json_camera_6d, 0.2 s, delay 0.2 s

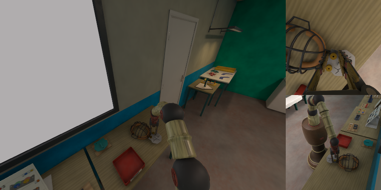R 112 394 1013, 0 86 52, 98 10 -17, 38. Base. Camera 1770, 0 -86 -52
{"arm": {"position": [0.112, 0.394, 1.013], "rotation": [0.201, -0.506, 0.839, 0.980, 0.103, -0.173], "gripper": 0.038}, "base": [0.000, 0.000, 0.000]}

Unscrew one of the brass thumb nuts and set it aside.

{"arm": {"position": [0.111, 0.390, 1.011], "rotation": [0.886, -0.239, 0.397, 0.463, 0.454, -0.761], "gripper": 0.038}, "base": [0.000, 0.000, 0.000]}
